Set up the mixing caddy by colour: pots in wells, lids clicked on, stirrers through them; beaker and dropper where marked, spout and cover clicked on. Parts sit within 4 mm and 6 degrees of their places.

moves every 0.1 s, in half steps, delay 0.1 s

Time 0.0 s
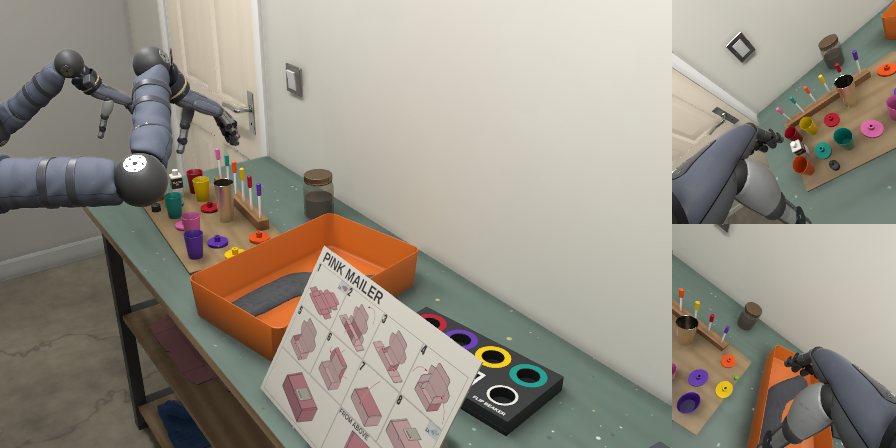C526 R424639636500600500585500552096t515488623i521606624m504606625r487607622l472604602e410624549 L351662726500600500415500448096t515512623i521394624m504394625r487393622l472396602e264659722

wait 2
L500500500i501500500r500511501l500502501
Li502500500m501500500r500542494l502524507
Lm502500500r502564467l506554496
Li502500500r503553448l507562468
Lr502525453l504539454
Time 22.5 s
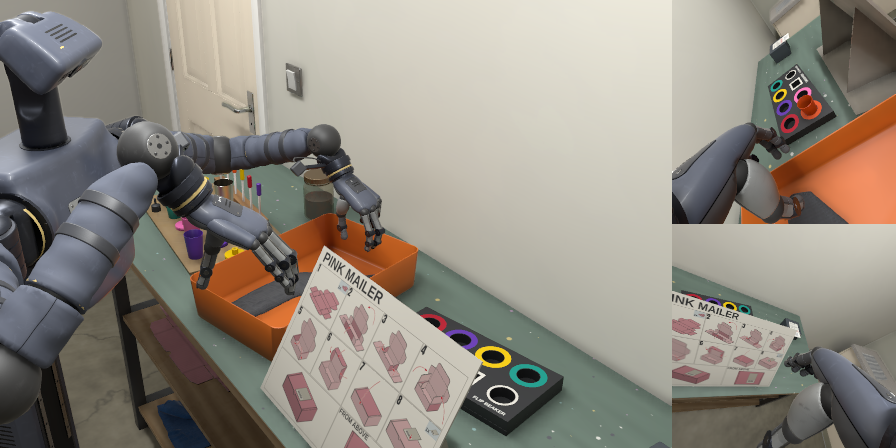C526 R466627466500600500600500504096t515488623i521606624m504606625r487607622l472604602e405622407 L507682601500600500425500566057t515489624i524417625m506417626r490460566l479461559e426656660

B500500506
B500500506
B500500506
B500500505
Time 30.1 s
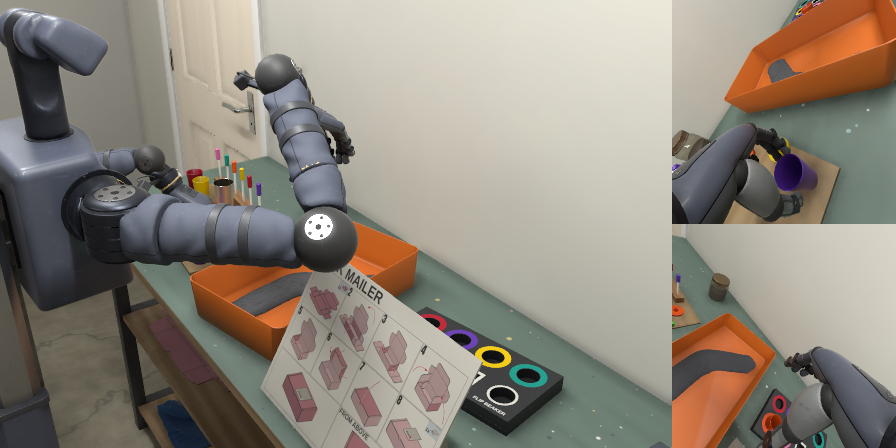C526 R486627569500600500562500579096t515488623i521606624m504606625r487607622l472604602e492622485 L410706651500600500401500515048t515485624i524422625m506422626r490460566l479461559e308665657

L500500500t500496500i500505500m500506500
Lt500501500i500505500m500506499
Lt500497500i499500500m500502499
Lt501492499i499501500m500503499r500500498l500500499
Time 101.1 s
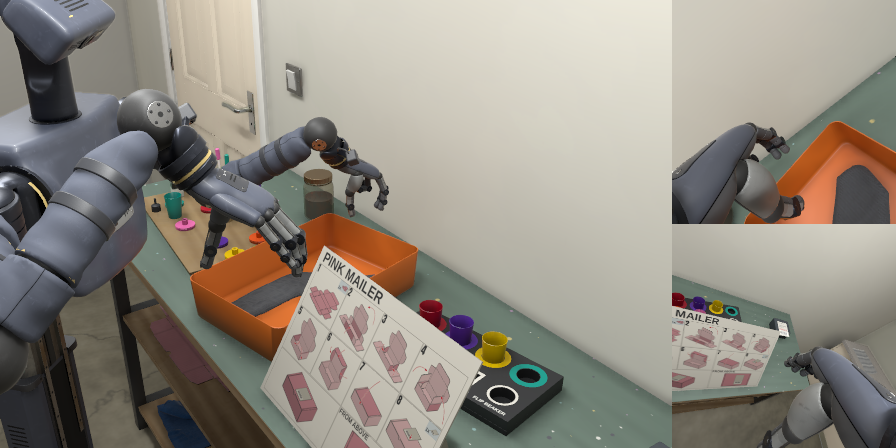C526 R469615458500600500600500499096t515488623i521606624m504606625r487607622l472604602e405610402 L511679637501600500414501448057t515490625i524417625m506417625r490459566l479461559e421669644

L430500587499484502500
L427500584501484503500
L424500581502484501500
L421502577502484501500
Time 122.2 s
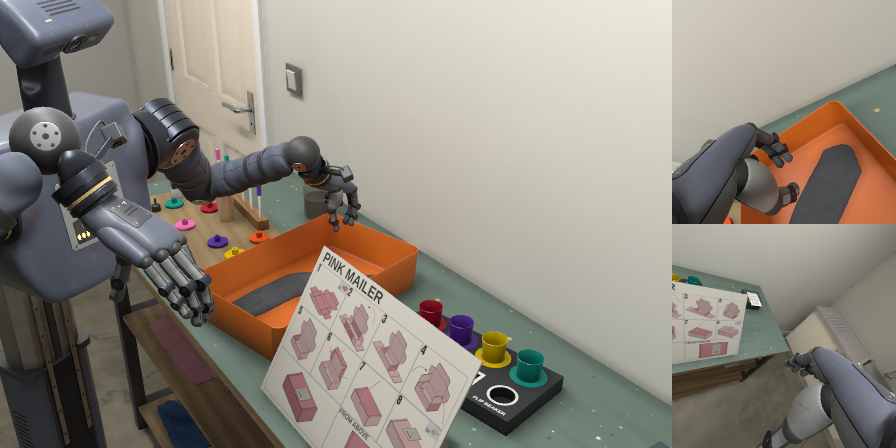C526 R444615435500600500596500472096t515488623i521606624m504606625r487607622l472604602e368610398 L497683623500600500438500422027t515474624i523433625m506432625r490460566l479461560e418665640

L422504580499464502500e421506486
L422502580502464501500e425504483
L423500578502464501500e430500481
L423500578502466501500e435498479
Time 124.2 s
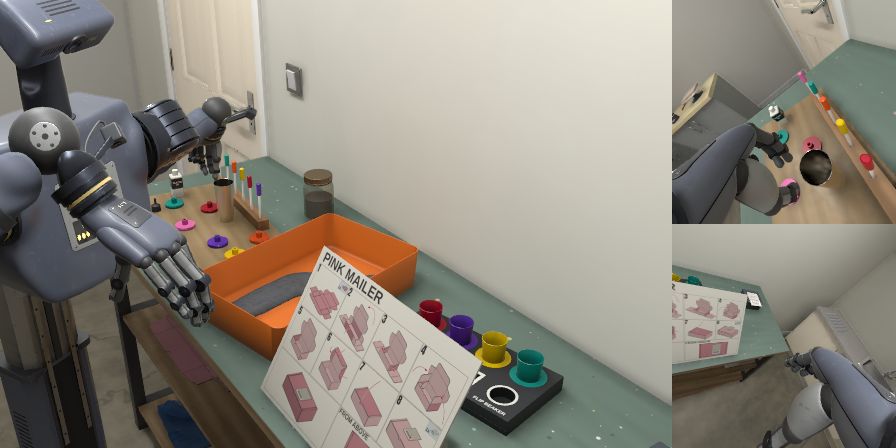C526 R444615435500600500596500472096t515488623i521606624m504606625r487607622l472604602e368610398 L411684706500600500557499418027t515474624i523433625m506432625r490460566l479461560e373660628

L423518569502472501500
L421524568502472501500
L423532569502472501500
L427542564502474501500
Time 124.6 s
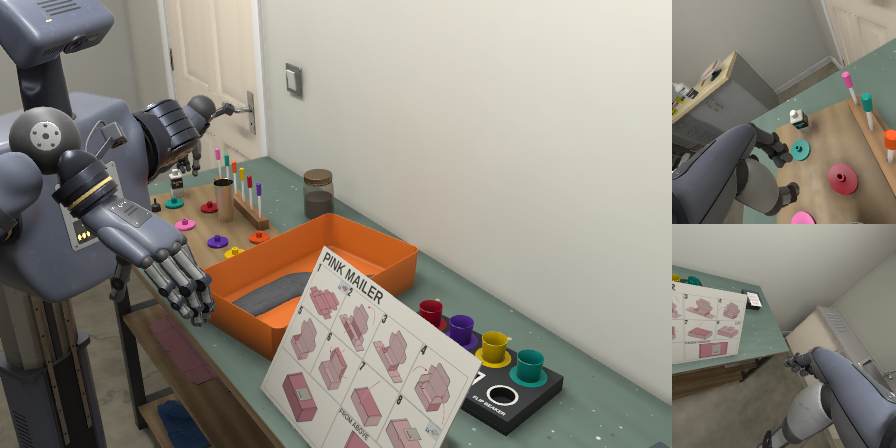C526 R444615435500600500596500472096t515488623i521606624m504606625r487607622l472604602e368610398 L393689721501600500574499432027t515474624i523433625m506432625r490460566l479461560e376659632

L434552559501474503500
L448560545501478503500
L467562532502482501500
L481554518502486501500
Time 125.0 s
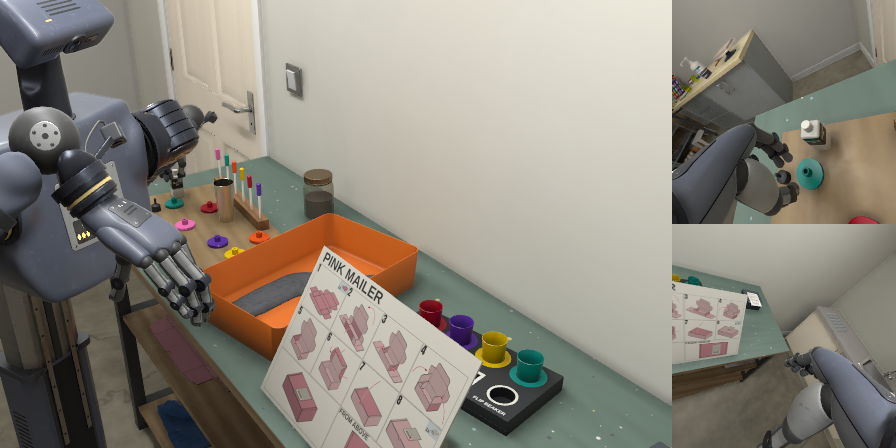C526 R444615435500600500596500472096t515488623i521606624m504606625r487607622l472604602e368610398 L380701732500600499585499447027t515474624i523433625m506432625r490460566l479461560e383655639

L492542508502490501500
L499524502
L502508501
hold
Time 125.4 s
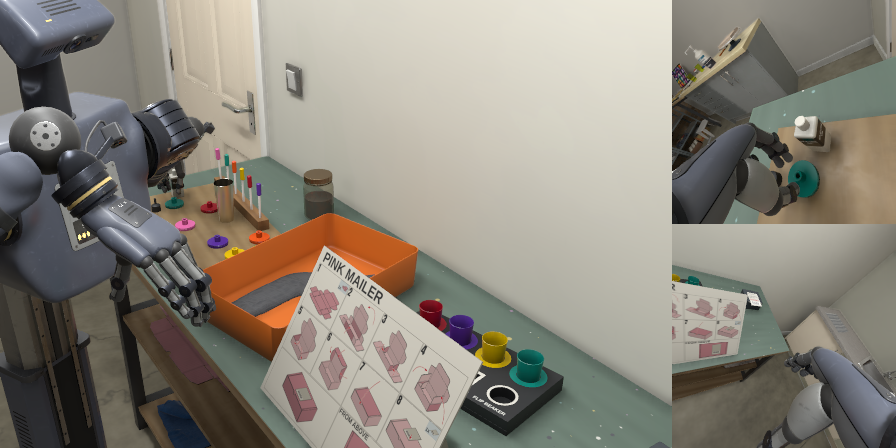C526 R444615435500600500596500472096t515488623i521606624m504606625r487607622l472604602e368610398 L378708734500600500588500452027t515474624i523433625m506432625r490460566l479461560e388655641

hold
L500512500
L500522500
L502526501
L502526501t500496500i500503500m500504500
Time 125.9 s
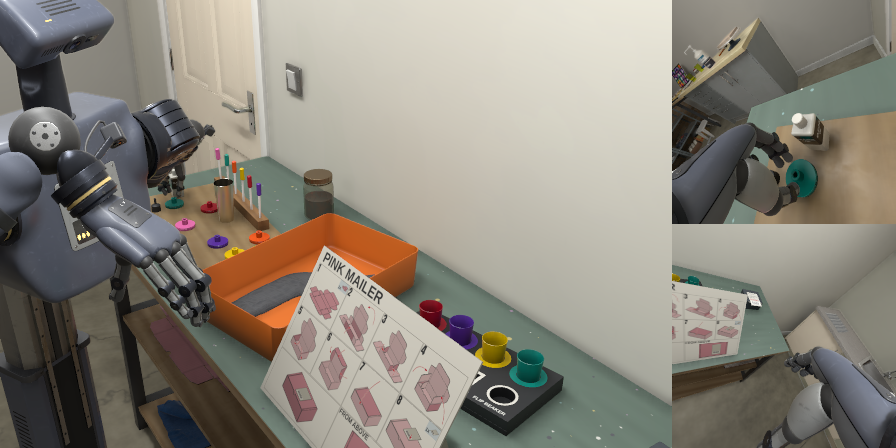C526 R444615435500600500596500472096t515488623i521606624m504606625r487607622l472604602e368610398 L378711734500600500588500452027t515474624i523433625m506432625r490460566l479461560e388655641

L500522500i500504500m500505500
L498516499t500496500i500504500m500505500
Lt500496500i500504500m500505500
Li500504500m500505500
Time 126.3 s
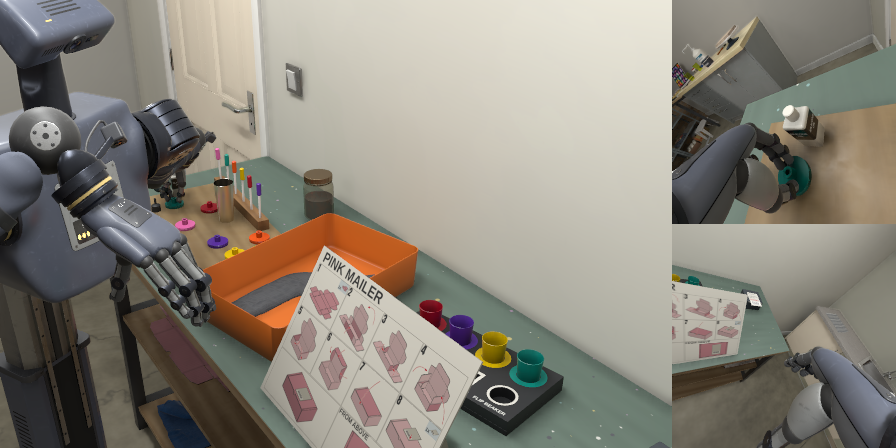C526 R444615435500600500596500472096t515488623i521606624m504606625r487607622l472604602e368610398 L378716734500600500588500452019t515470624i524436625m506436625r490460566l479461560e390656642

Lt500497500i500504500m500505500
Lt500497500i500505500m500505500
Lt500497500i500505500m500505500
Lt500501500i500505500m500505500
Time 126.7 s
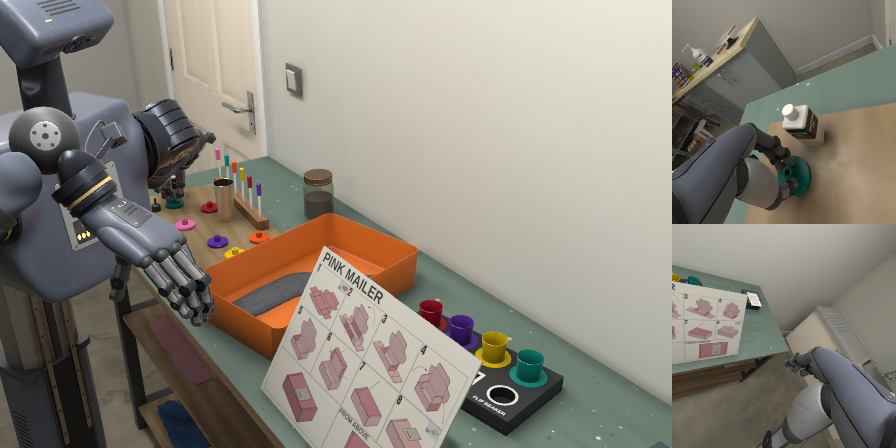C526 R444615435500600500596500472096t515488623i521606624m504606625r487607622l472604602e368610398 L378716734500600500588500452011t515467624i524441625m506442625r490460566l479461560e390656642

Lt500497499i500501499m500501499
Lt500491498i499502499m499503498r500499498l500500498
Lt501484495i499504498m499504497r500500497
Li499506498m499506497l501500497
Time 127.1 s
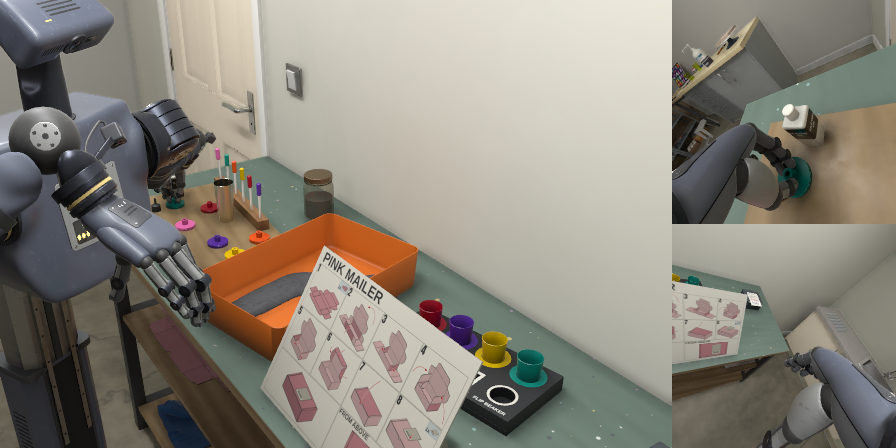C526 R444615435500600500596500472096t515488623i521606624m504606625r487607622l472604602e368610398 L378716734500600500588500452009t515467624i524443625m506444625r490460566l479461560e390656642

L500496500t501486496i499508498m500507497r500500497l501499497
L500476500500502500500t501488496i498508497r500500497
L503450499500508500500r500500497l501500498
L507422494500514500500r500500497l500500498
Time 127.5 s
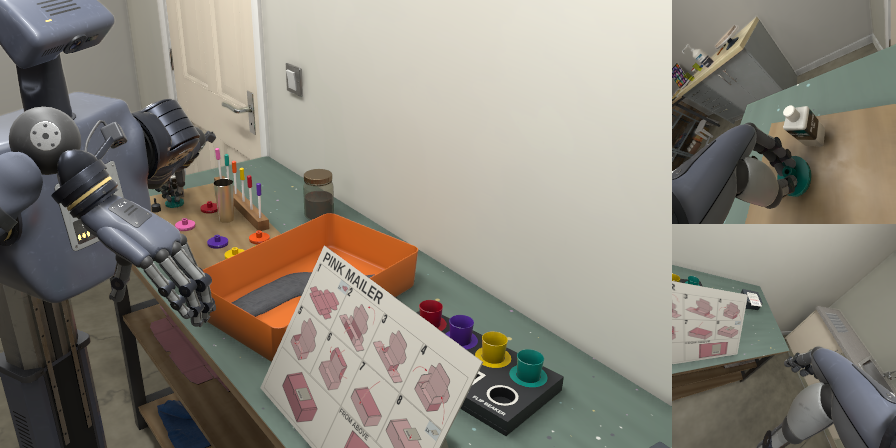C526 R444615435500600500596500472096t515488623i521606624m504606625r487607622l472604602e368610398 L378714734500600500587500451006t516465624i524443626m506444625r490460562l479460556e389656641

L514404488500520500500
L528402480500524500500t500487496r500499497l500500498e464500482
L541408470500524500500e479510482
L557424459498524499500l500499498
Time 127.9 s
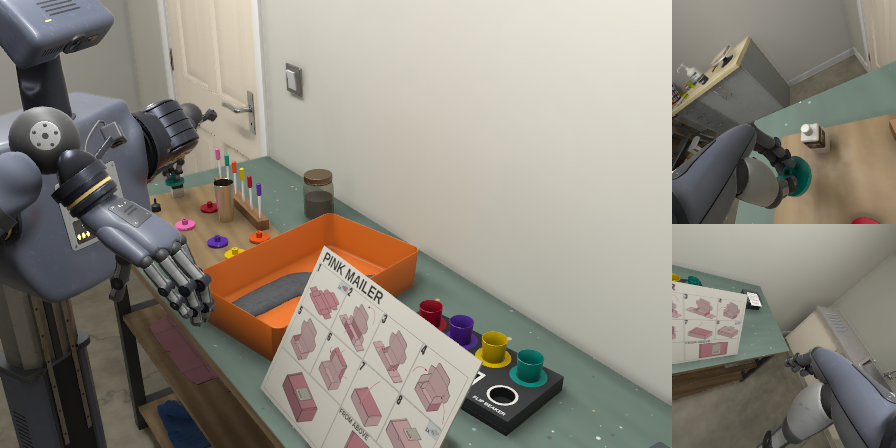C526 R444615435500600500596500472096t515488623i521606624m504606625r487607622l472604602e368610398 L382695732500600501580501440006t516465624i523443625m506445625r490460559l479460554e381655638

L571438452498526499500
L579458447498528499500i499507498r499499499
L584472440498528499500
L586486437498528499500l500499499
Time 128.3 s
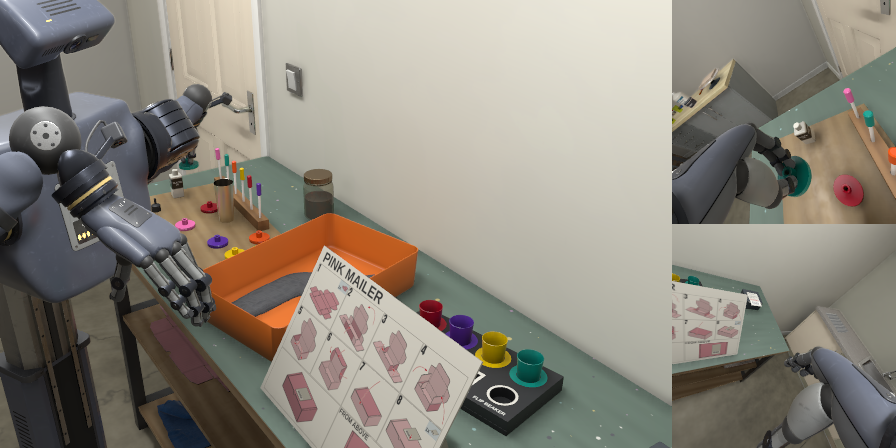C526 R444615435500600500596500472096t515488623i521606624m504606625r487607622l472604602e368610398 L396681722500600501566500425006t516465624i523443625m506445625r490459557l479459552e378658634

L587496435500528500500r500499499
L587502435498528499500
L588502436498530499500
L587502433498532499500e508516491
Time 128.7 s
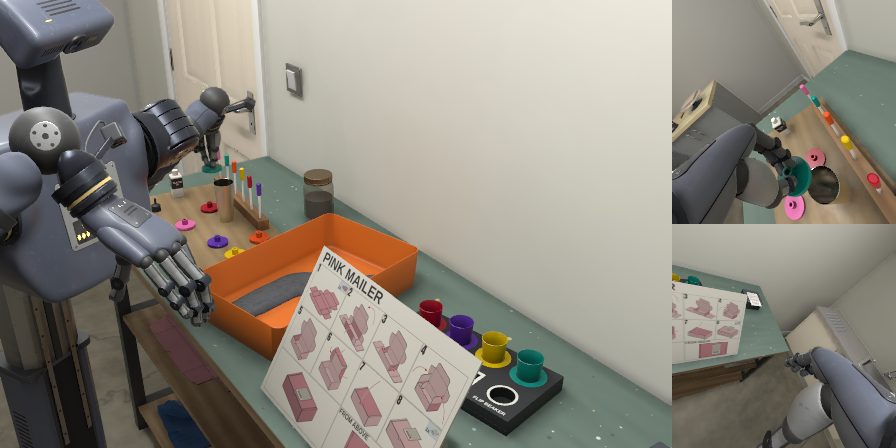C526 R444615435500600500596500472096t515488623i521606624m504606625r487607622l472604602e368610398 L414679708500600501549501413006t516465624i524443625m506445625r490458556l478458551e379663629

L586500432498530499500e508512492
L584500431498530499500e510510498
L586500432498532499500e507502503
L584502431498532499500e513502506
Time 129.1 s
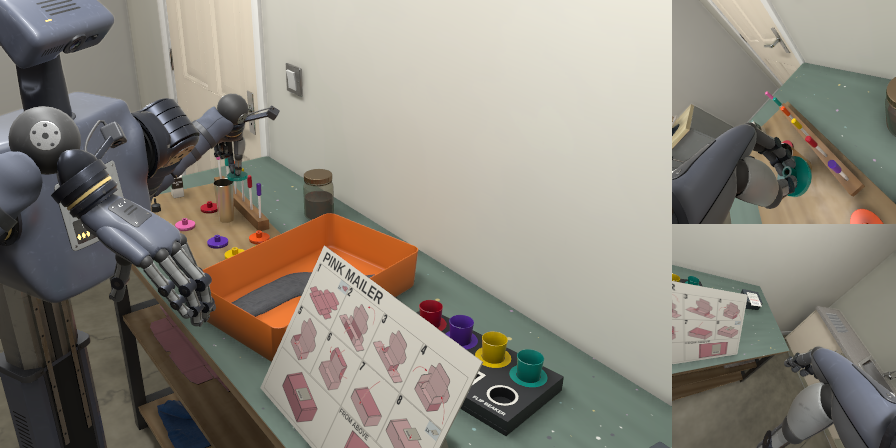C526 R444615435500600500596500472096t515488623i521606624m504606625r487607622l472604602e368610398 L433679693500600500528501404006t516465624i524443625m506445625r490458556l478458551e381666628

L582500431500532500500e519506506
L582500431498532499500e527510507
L582500431498532499500e530508511
L581500428498532499500e534506512
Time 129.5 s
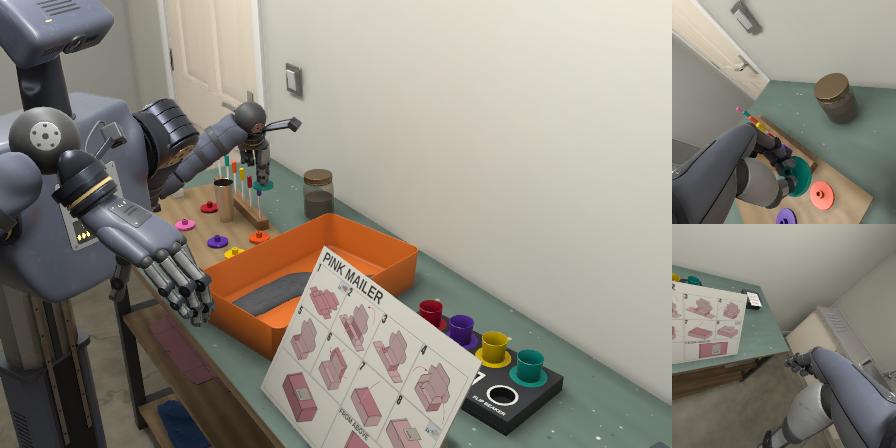C526 R444615435500600500596500472096t515488623i521606624m504606625r487607622l472604602e368610398 L451679678499600500504500400006t516465624i524443625m506445625r490458556l478458551e385668629

L579500427500532500500e538506512
L579500427501532498500e542506514
L579500427499534497500e543502516
L577498426498534499500
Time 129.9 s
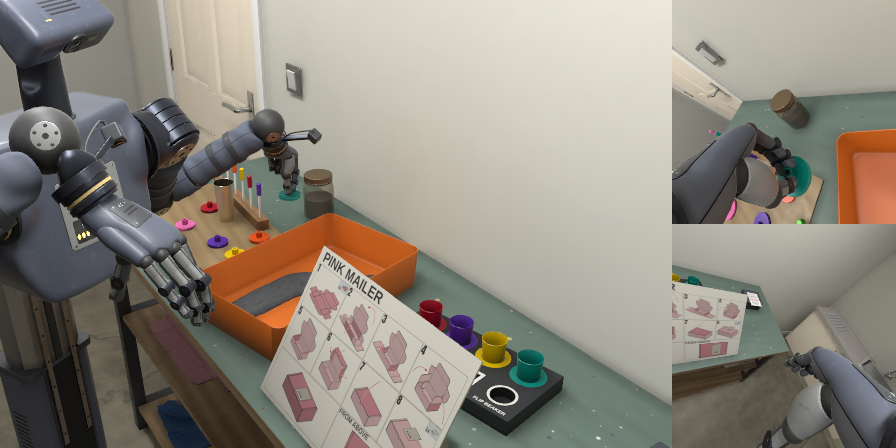C526 R444615435500600500596500472096t515488623i521606624m504606625r487607622l472604602e368610398 L469679662500600501479501402006t516465624i524443625m506445625r490458556l478458551e393669632

L577498426498534499500
L578500425498532499500
L576500424500532500500e563494516
L574500423500534500500e563490516
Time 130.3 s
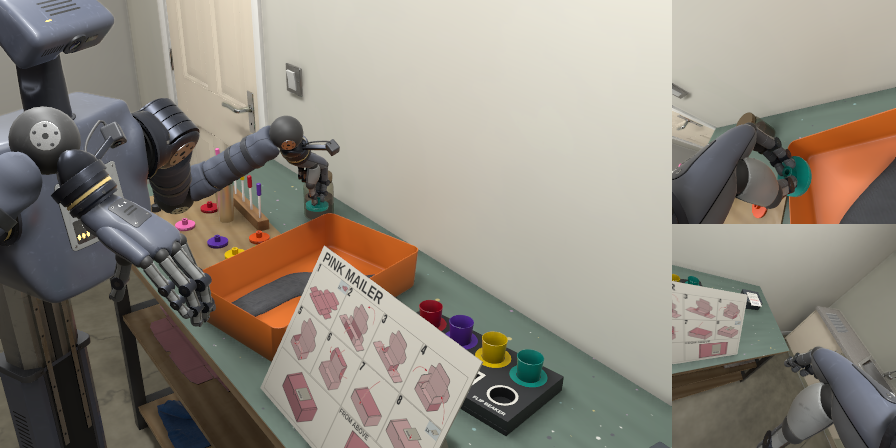C526 R444615435500600500596500472096t515488623i521606624m504606625r487607622l472604602e368610398 L486679645500600500455500410006t516465624i524443625m506445625r490458556l478458551e405669636

L574500423498534499500e566490513
L572500422498532499500e570488510
L572498422498532499500t499487495m500506497r500499500
L573498420498534499500
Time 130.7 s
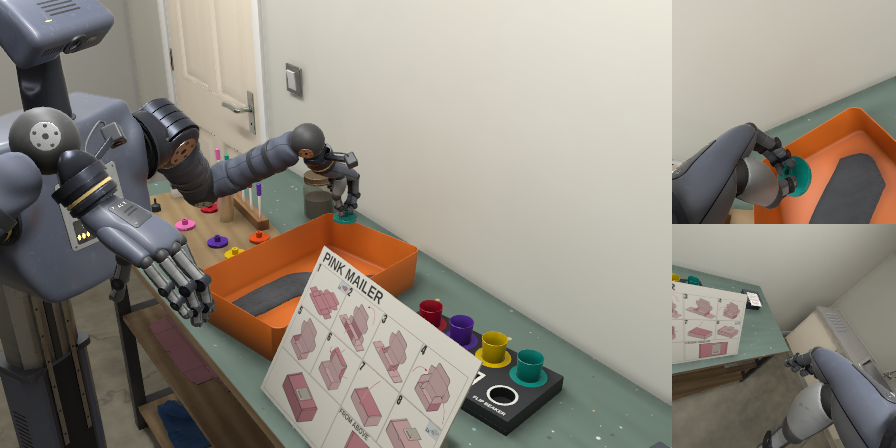C526 R444615435500600500596500472096t515488623i521606624m504606625r487607622l472604602e368610398 L503679628500600500435500424006t516465624i524443625m506445625r490458556l478458551e420666639

L571500420500534500500
L571500420500532500500e574476499
L571500420498532499500e575472497
L570498417498532499500
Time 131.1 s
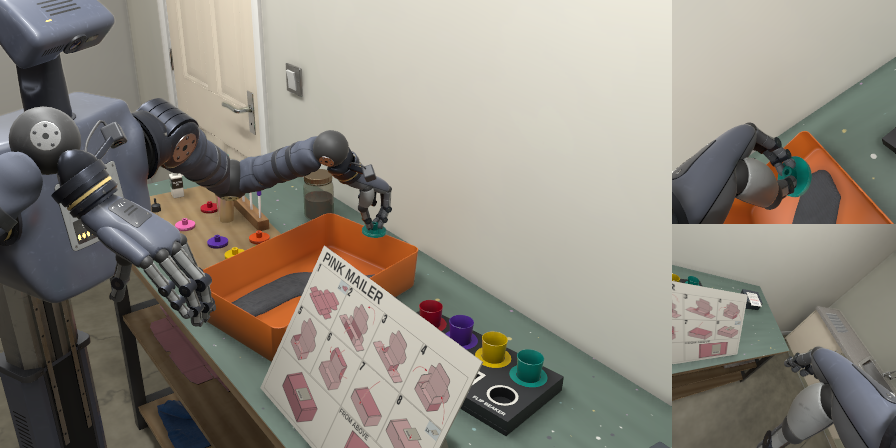C526 R444615435500600500596500472096t515488623i521606624m504606625r487607622l472604602e368610398 L519679611499600501418500443006t515465624i524443625m507444625r490457556l478458551e437662639

L570498417498532499500
L570498417499532497500
L569500416499532497500
L567500414496530498500
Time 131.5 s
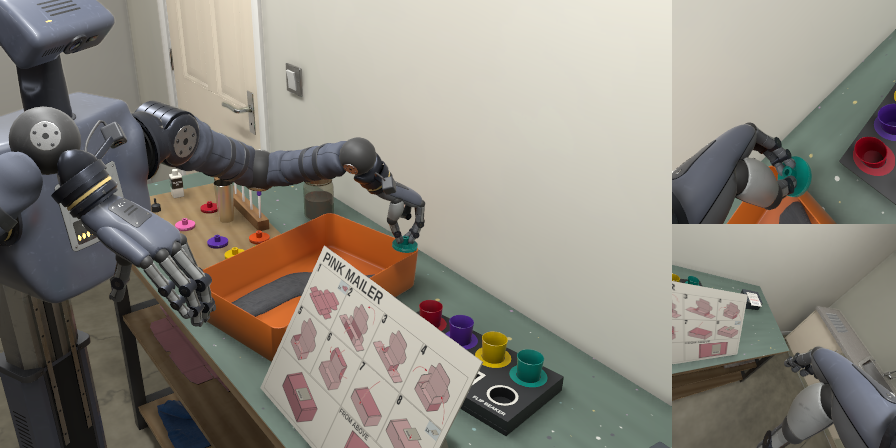C526 R444615435500600500596500472096t515488623i521606624m504606625r487607622l472604602e368610398 L534679593499600501407500464006t515465624i524443625m507444625r490457556l478458551e454656636

L567500414496530498500e561516435
L566502413498530499500e556522426
L565504410498530499500
L565504410498530499500
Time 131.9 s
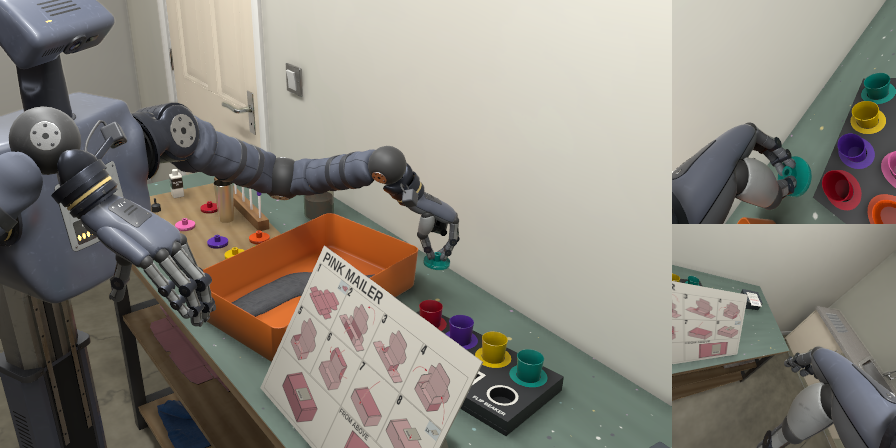C526 R444615435500600500596500472096t515488623i521606624m504606625r487607622l472604602e368610398 L549679575499600501401499486006t515465624i524443625m507444625r490457556l478458551e468657623

L565506410498530499500
L565508410499528497500
L563510409499528497500t501488496
L561514409498528499500
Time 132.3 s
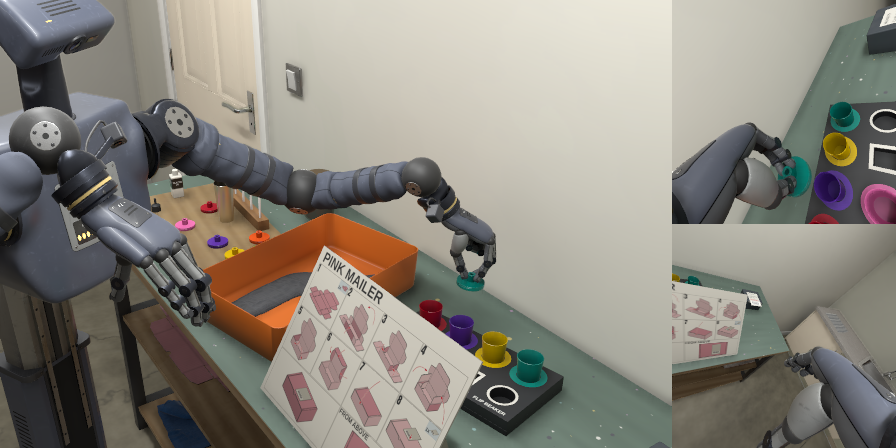C526 R444615435500600500596500472096t515488623i521606624m504606625r487607622l472604602e368610398 L563680556499600501400499508006t515465624i524443625m507444625r490457556l478458551e479657606

L559520408498526499500
L558526410499526497500
L554532414499524497500
L542540427498522499500
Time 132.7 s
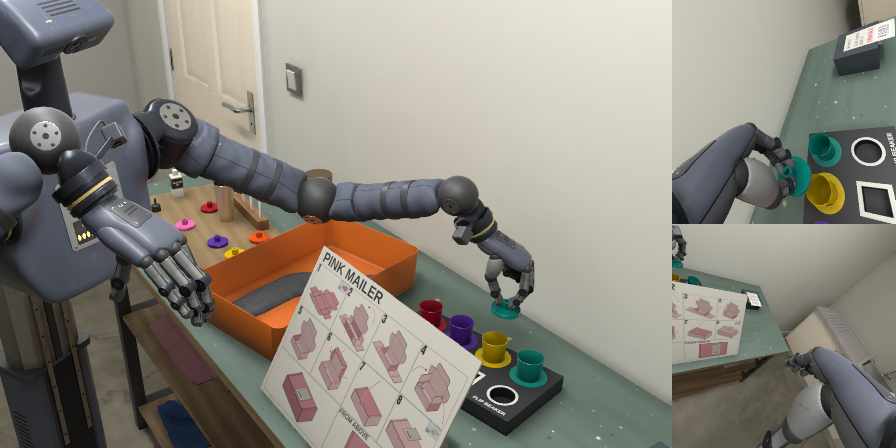C526 R444615435500600500596500472096t515488623i521606624m504606625r487607622l472604602e368610398 L576685537499600501404499527006t515465624i524443625m507444625r490457556l478458551e487653587

L531546444498518499500
L519544465499512497500
L508538482499508497500
L501522492498506499500
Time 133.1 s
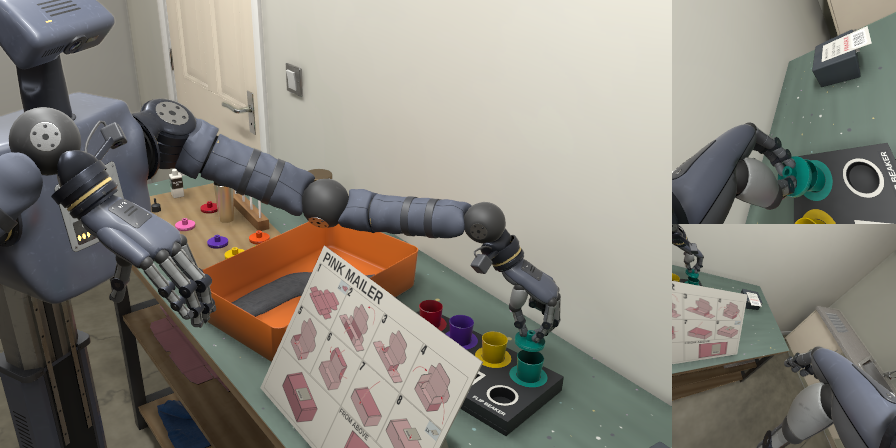C526 R444615435500600500596500472096t515488623i521606624m504606625r487607622l472604602e368610398 L584693526500600501408499539006t515465624i524443625m507444625r490457556l478458551e491647572

hold
L499500497
hold
hold
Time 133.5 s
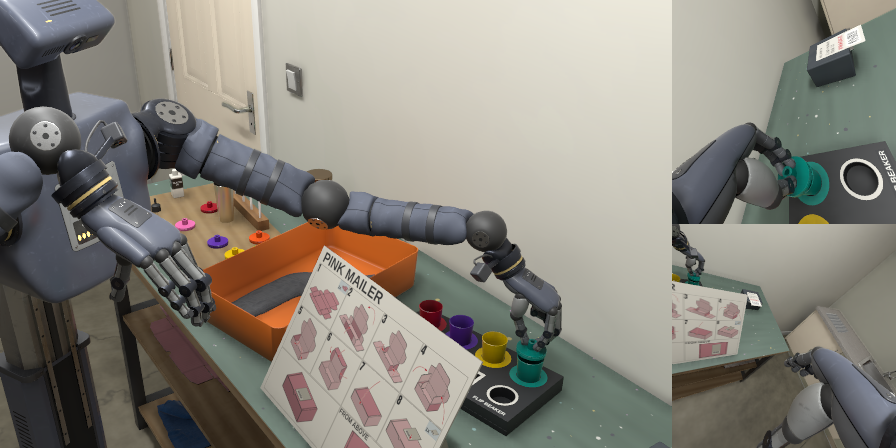C526 R444615435500600500596500472096t515488623i521606624m504606625r487607622l472604602e368610398 L584696525500600500409500542006t515465624i524443625m507444625r490457556l478458551e491647570

hold
L499502502498500495500t501482494i498510496m499509496
L498506504495500491500t501481493i498511495
L498508504494500493500m499510495
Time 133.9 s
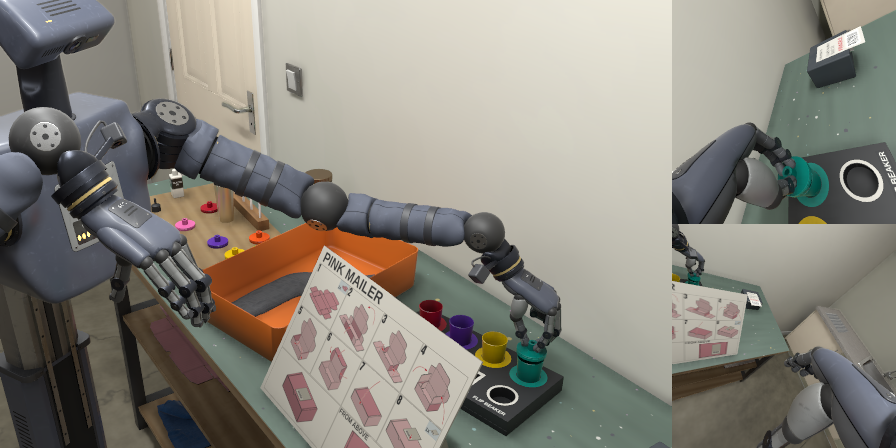C526 R444615435500600500596500472096t515488623i521606624m504606625r487607622l472604602e368610398 L584697525503600499409503542006t515465624i524443625m507445625r490457556l478458551e490649571

L499506502
L500508500
L500514500
L498514499
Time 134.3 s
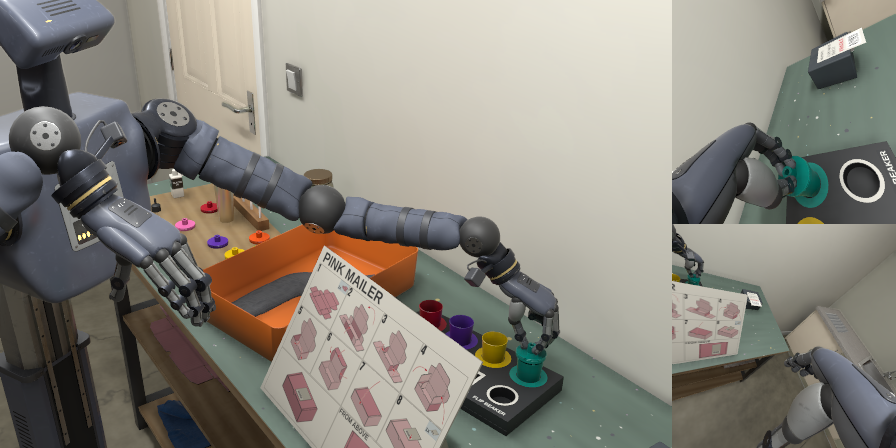C526 R444615435500600500596500472096t515488623i521606624m504606625r487607622l472604602e368610398 L584699525505600497409506542005t515465624i524444625m507445625r490457556l478458551e489651573

L500514500
L500514500
L498518499
L500524500
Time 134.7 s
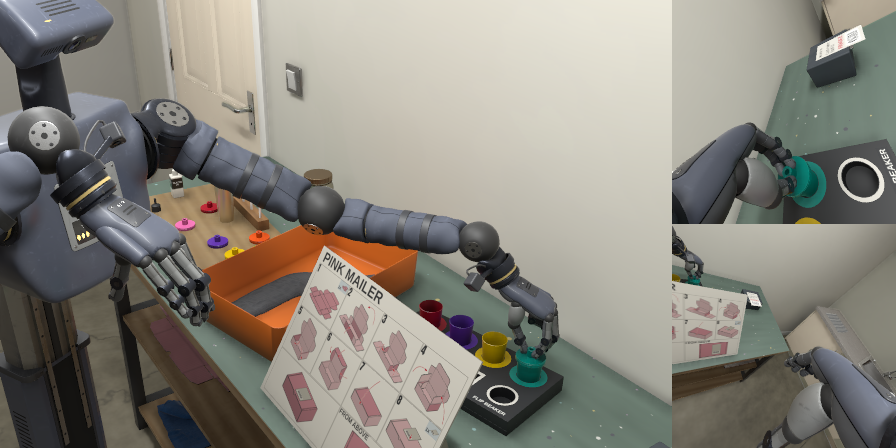C526 R444615435500600500596500472096t515488623i521606624m504606625r487607622l472604602e368610398 L584701525505600496409506542005t515465624i524444625m507445625r490457556l478458551e489652572

L500530500501500503500
L500538500
L500546500t502480493i497509497
L500548500
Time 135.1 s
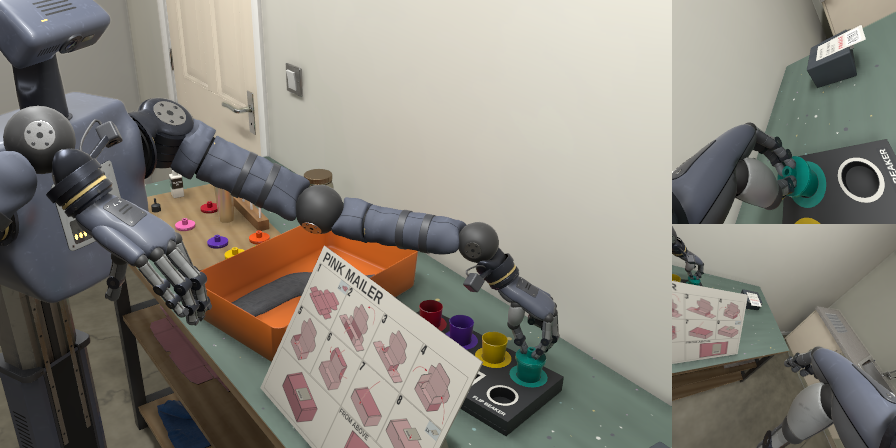C526 R443614435501600500596499472096t515488623i521606624m504606625r487607622l472604602e368610398 L584701525506600496409507542005t515465623i524444625m507445625r490457556l478458551e489651571

hold
L500548500
hold
L499544502t501485495i499507497m499507496
L499524502t500495499i500503499m500503499
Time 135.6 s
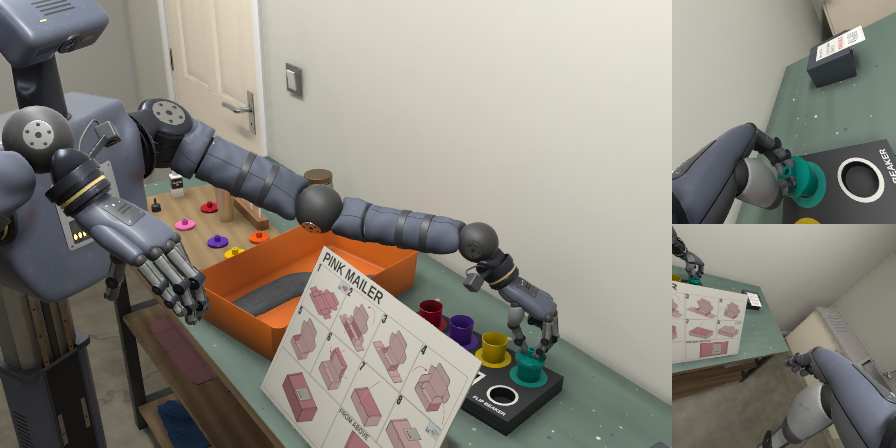C526 R443614435501600500596499472096t515488623i521606624m504606625r487607622l472604602e368610398 L584701525506600496409507542006t515465623i524443625m507445625r490457556l478458551e489651571

L500504500t500501500i500499500m500499500
L500498500t500503500i499498500m500498500
Lt500503500i500496500m500497500
Lt500504500i500495500m500496500
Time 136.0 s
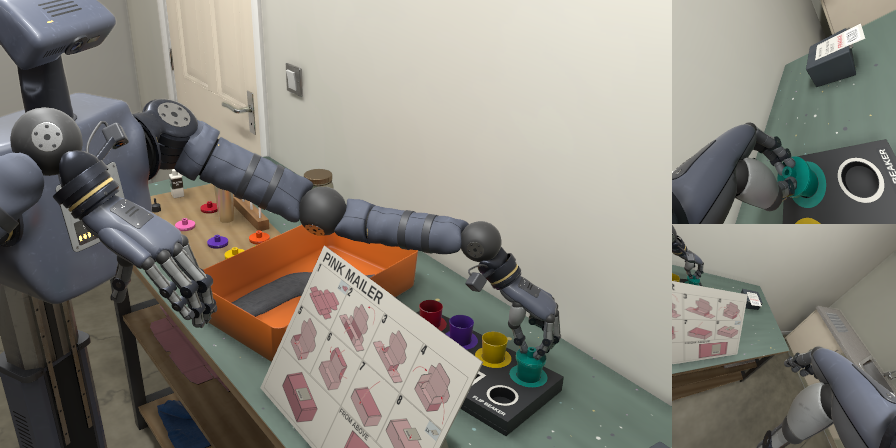C526 R445615435500600500596500472096t515488623i521606624m504606625r487607622l472604602e368610398 L584701525504600497409505542010t515467623i524442625m507443625r490457556l478458551e489651572

Lt500509501i500490500m500488500r500501502l500501504
Lt500507501i500493500m500491500r500502506l500501503
L503498499t500504500r500501504l501502506
L502476501i500499500l500501503
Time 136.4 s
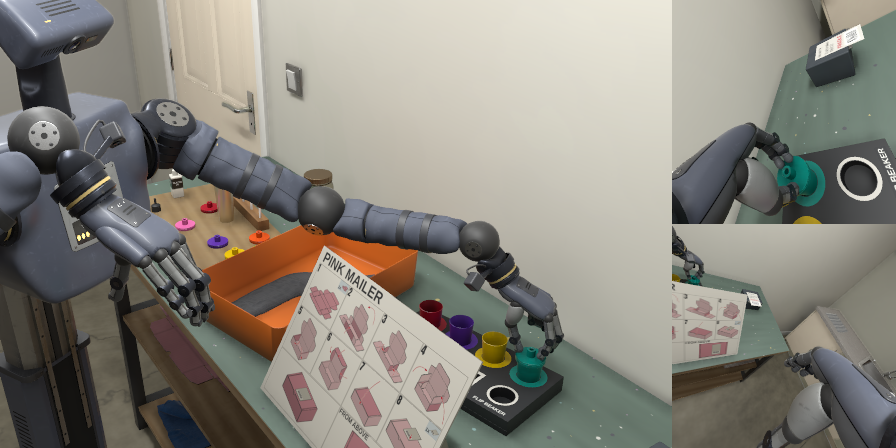C526 R444615435500600500596500472096t515488623i521606624m504606625r487607622l472604602e368610398 L584700525504600497409505542027t515474624i524433625m507433625r490459560l478459554e489652572

L495450507500504500500r500502504l500500503
L480430526502510501500l500500502
L462428547501514503500t500500501
L448440567501516503500r500500502e486510594
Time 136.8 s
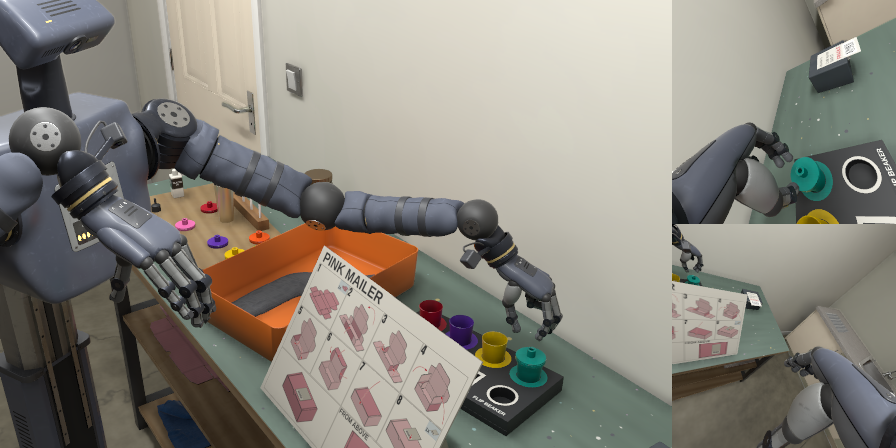C526 R444615435500600500596500472096t515488623i521606624m504606625r487607622l472604602e368610398 L581689528504600497411505546027t515474624i524432625m507432625r490461564l478460558e489651577

L438458578501518503500l501500501
L433474585503518503500r500499501
L431484586503518503500
L429492585502520505500
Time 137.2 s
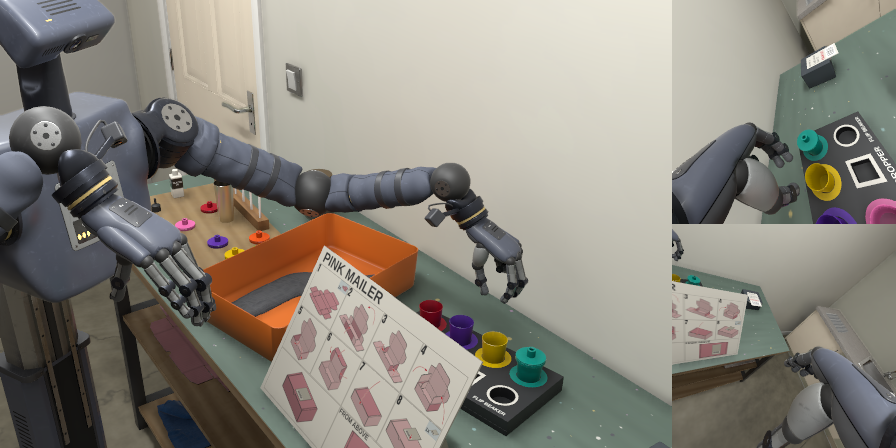C526 R444615435500600500596500472096t515488623i521606624m504606625r487607622l472604602e368610398 L568680545503600499418503557027t515474625i524432625m507432625r490460566l479460559e484654598

L432496582500518504500l500501501
L440498574501514503500
L451500564501512503500
L465502546501510503500
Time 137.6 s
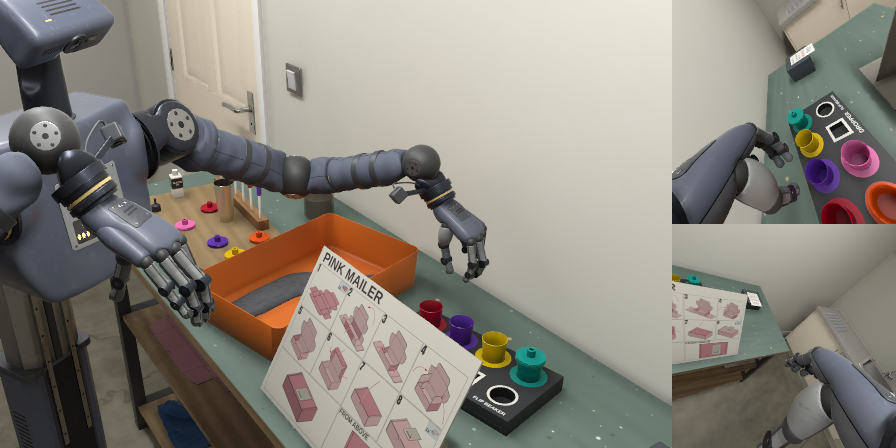C526 R444615435500600500596500472096t515488623i521606624m504606625r487607622l472604602e368610398 L554679562501600500425501566027t515474625i524432625m507432625r490460566l479461560e474653619

L477502529501506503500
L487500514
hold
hold
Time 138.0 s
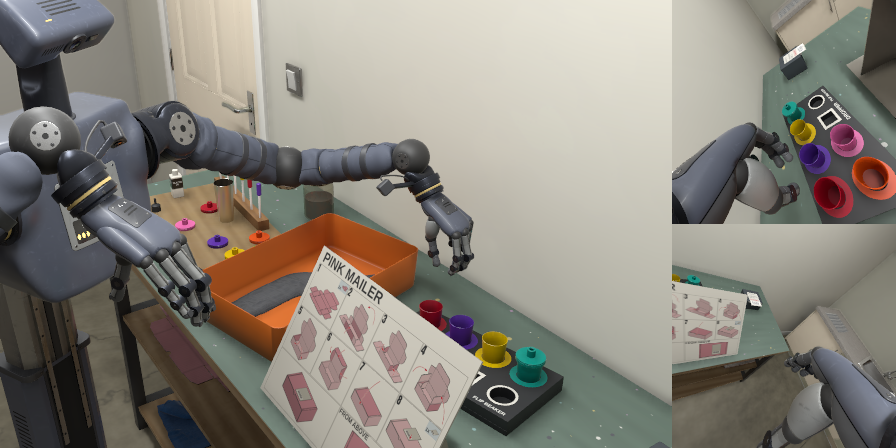C526 R444615435500600500596500472096t515488623i521606624m504606625r487607622l472604602e368610398 L549680567500600500428500569027t515474625i524432625m507432625r490460566l479461560e469651627

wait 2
B500500502
B500500503
B500500505
B500500507
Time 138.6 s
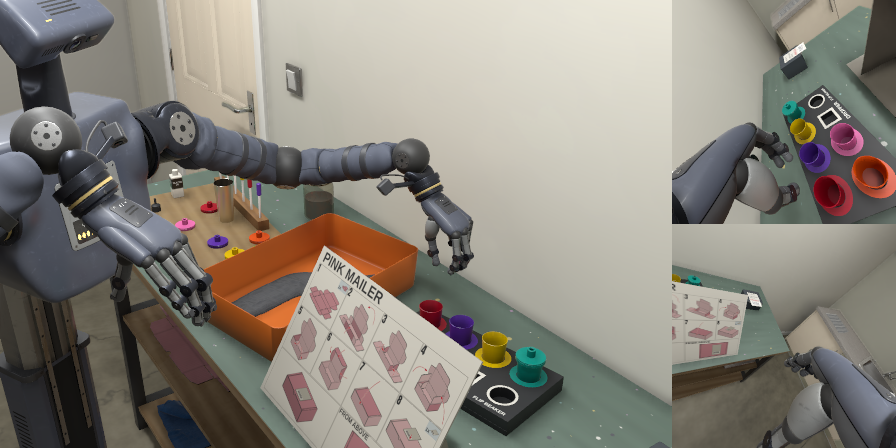C526 R445615435500600500596500472096t515488623i521606624m504606625r487607622l472604602e369610398 L549680568500600500427500569027t515474625i524432625m507432625r490460566l479461560e469651627

B500500509
L499500502 B500500510
B500500511
B500500512
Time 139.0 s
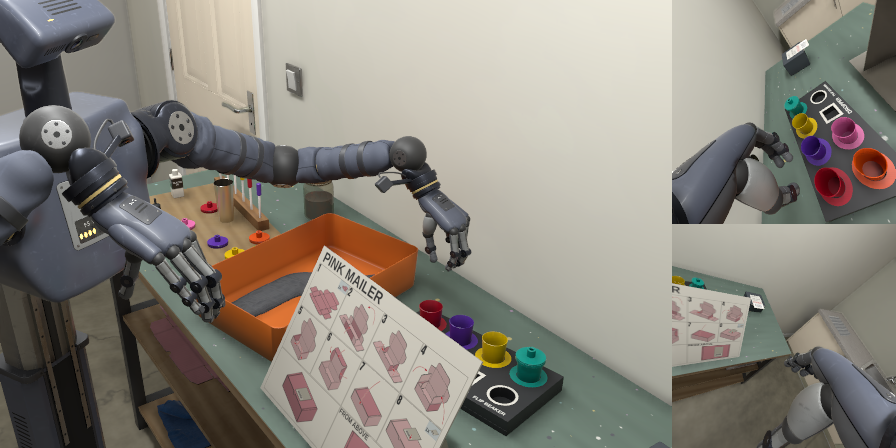C526 R447615437500600500597500475096t515488623i521606624m504606625r487607622l472604602e372610398 L549680572500600500426500567027t515474625i524432625m507432625r490460566l479461560e466651629

B500500513
B500500515
B500500516
B500500516
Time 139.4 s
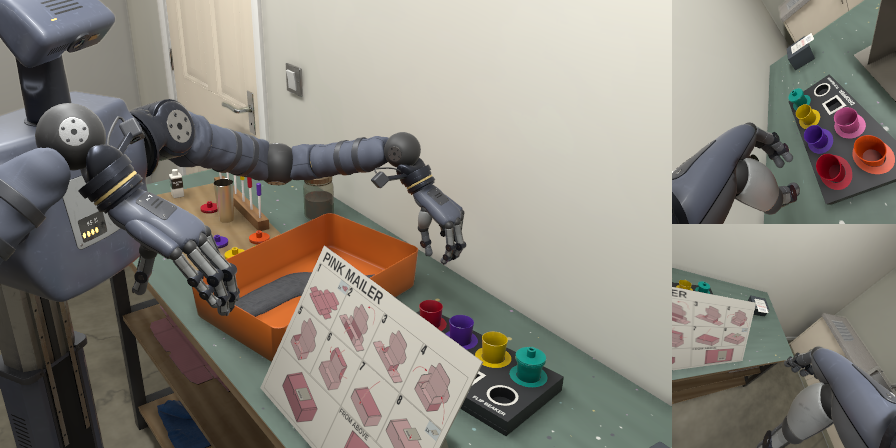C526 R451615440500600500598500479096t515488623i521606624m504606625r487607622l472604602e378610398 L547680579500600500423500564027t515474625i524432625m507432625r490460566l479461560e463651633

B500500516
B500500517
B500500518
B500500518
